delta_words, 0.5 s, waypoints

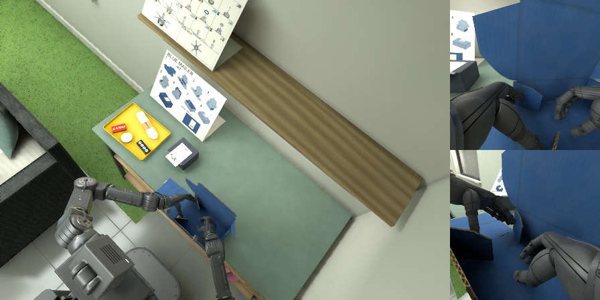R 63 1483 301, -46 86 20, 35 -2 94, 22, tips 12 22 105, 17 57 105, 3 57 105, -10 56 102, -23 59 92. L 3 1451 367, 59 71 -39, -55 0 -83, 81, tips 11 10 103, 17 -87 105, 3 -90 105, -11 -90 102, -23 -87 86. Base. Camera 1505, 11 90 42, 99 -12 0

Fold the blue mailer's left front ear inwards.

R right 1 down 11 near 2 tipnear 1 tipleft 1t500500500i500500500m500500500r495514504l500500500 L right 6 near 25 cw 5t503500500i502496498m500500500r500500500l500499500 B500500500
